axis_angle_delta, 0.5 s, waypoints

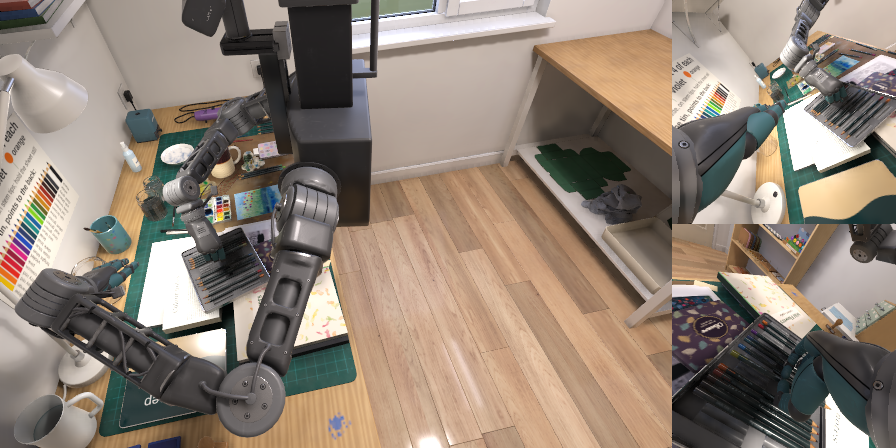R 345 84 815, 0 1 -100, -53 85 1, 0, tips 18 36 107, 20 54 108, 7 45 62, -10 43 56. L 450 331 991, -1 0 -100, -35 94 0, 30, tips 56 -104 74, 27 -143 97, 4 -154 102, -18 -145 98. Base. Camera -42 733 1678, 4 -67 -75, -100 -1 -5

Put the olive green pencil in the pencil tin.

right position: -0.1 0.0 -1.0; rotation: -0.13 -0.99 0.03 0.5; thumb: 0.1 0.7 -0.3; index: 0.0 -0.6 -0.4; middle: 0.0 0.0 0.1; ring: 0.0 0.0 0.0
left position: 0.0 0.0 0.0; gripper: 3.0; thumb: 0.0 0.0 0.0; index: 0.0 0.0 0.0; middle: 0.0 0.0 -0.1; ring: 0.0 0.0 0.0
base: 0.0 0.0 0.0
